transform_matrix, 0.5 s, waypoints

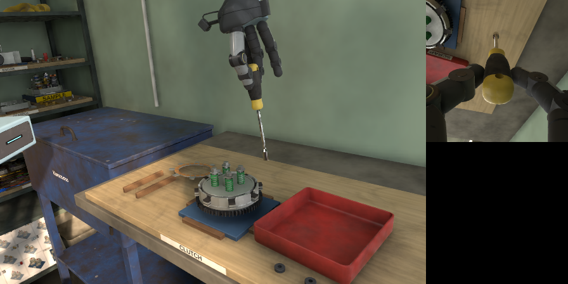R 764 166 263, 15 -7 -99, 42 91 0, 27, tips 0 -26 176, 30 95 177, 0 25 178, -30 94 176. Camera 723 -590 371, -7 94 -32, 100 5 -7
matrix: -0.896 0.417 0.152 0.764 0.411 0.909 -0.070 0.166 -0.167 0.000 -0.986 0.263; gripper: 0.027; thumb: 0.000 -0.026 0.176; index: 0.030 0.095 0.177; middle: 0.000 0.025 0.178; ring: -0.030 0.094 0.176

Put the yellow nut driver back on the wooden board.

matrix: -0.762 0.626 0.166 0.767 0.612 0.780 -0.129 0.212 -0.211 0.003 -0.978 0.215; gripper: 0.012; thumb: 0.000 -0.018 0.173; index: 0.030 0.094 0.177; middle: 0.000 0.013 0.174
